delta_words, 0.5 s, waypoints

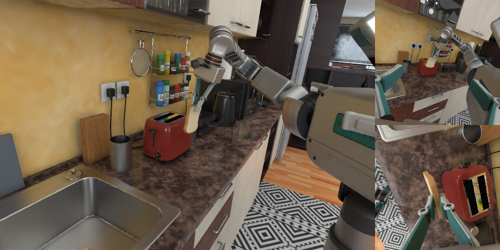R 49 231 893, -26 96 10, -79 -27 55, 12. L 308 83 355, -41 7 91, 91 -5 41, 144. Camera 518, 2 33 94, 100 -7 0

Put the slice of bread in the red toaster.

R left 73 up 17 away 140 tipaway 15 ccw 1 tipright 1 close 1 L right 0 tipaway 0
